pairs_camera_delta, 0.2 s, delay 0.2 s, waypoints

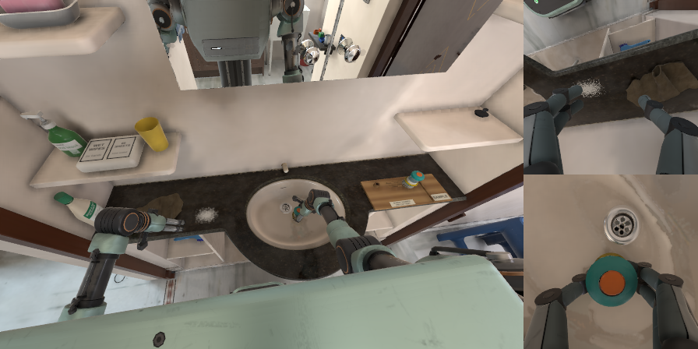R 195 207 965, -19 47 87, 48 -73 49, 36, tips 0 -28 145, 12 25 146, -12 25 146. L -348 183 693, 8 27 96, -98 -17 13, 79, tips 0 49 145, 12 -48 146, -12 -47 146. Base. Camera 1604, 0 -58 -82

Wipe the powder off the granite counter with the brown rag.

R: position x=+6 y=-9 z=-16 rotation rx=+0.1 ry=+0.0 rz=+0.2 grip=-14 thumb thumb_x=+0 thumb_y=+25 thumb_z=-9 index index_x=+0 index_y=-18 index_z=-6 middle middle_x=+0 middle_y=-19 middle_z=-6 | L: position x=+0 y=+0 z=+0 rotation rx=+0.0 ry=+0.3 rz=-0.2 grip=+1 thumb thumb_x=+0 thumb_y=+0 thumb_z=+0 index index_x=+0 index_y=+0 index_z=+0 middle middle_x=+0 middle_y=+0 middle_z=+0 | base forward=+0 left=+0 turn_left=+0.0
